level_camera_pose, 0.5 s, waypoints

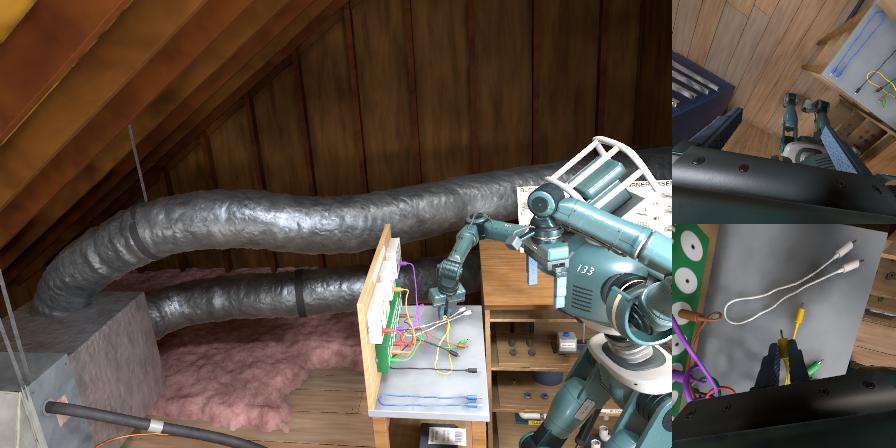R 263 948 1712, -9 94 33, 97 0 25, 13. L 399 590 1133, 0 100 0, -14 0 99, 110. Base. Camera 1038, -4 32 95, 99 11 0
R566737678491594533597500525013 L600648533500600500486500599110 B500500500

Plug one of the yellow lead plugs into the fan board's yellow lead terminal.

R558729663475591533581501559000
